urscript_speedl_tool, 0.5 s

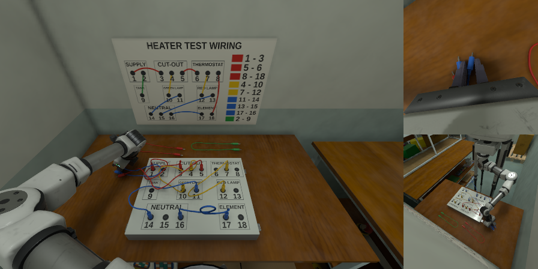R -367 594 500, -53 83 16, 28 0 96, 20. Base. Head 0 39. Camera 613, 0 63 78, 100 0 0

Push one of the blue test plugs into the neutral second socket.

speedl(in_tool([0.000, 0.001, 0.001, 0.00, 0.01, 0.00]), a=5)
rq_move(255)
set_base([0.000, 0.000, 0.000])
set_head([0.00, 0.00])
